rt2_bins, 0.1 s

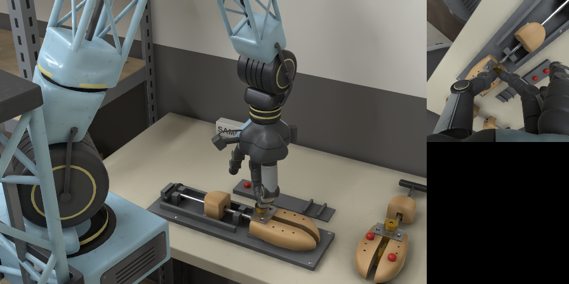R 458 -104 91, -1 0 -100, 62 78 -1, 2, tips 0 -14 176, 30 110 169, 0 12 178, -30 110 169. Camera -390 -672 795, 67 55 -49, 63 -78 -1

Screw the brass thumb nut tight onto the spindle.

0 128 127 128 127 129 90 254 128 128 128 128 127 128 128 128 128 128 126 129
